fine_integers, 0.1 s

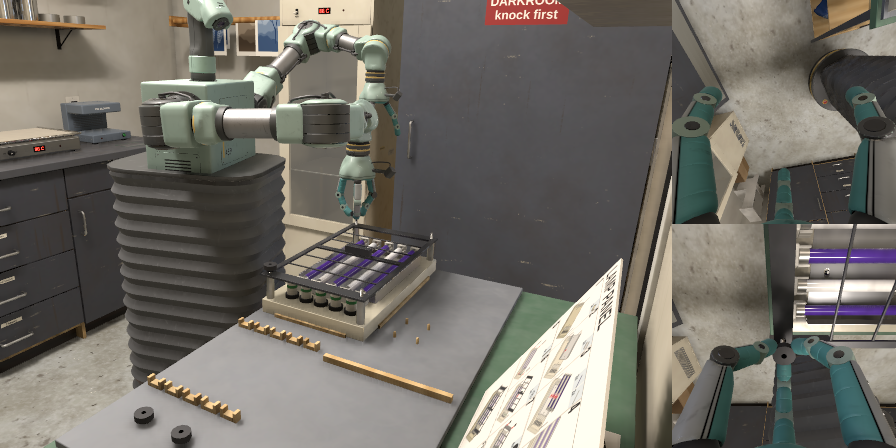R 418 35 981, 0 0 -100, -71 -70 0, 20, tips 0 -17 146, 15 9 146, -16 9 146. L 394 378 1141, 0 0 -100, 0 -100 0, 142, tips 0 82 147, 71 -41 147, -71 -41 147. Base. Camera 675 -1228 1359, -23 93 -30, 97 24 2
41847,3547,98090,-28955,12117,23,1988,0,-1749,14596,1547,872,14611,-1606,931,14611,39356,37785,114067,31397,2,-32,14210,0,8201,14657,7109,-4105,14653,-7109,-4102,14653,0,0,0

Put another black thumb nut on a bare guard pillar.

41958,3638,98061,-28969,12124,1,517,0,-564,14055,-47,158,13811,23,-22,13691,39347,37798,114068,31411,1,-26,14210,0,8202,14656,7110,-4105,14652,-7111,-4103,14652,3,24,2
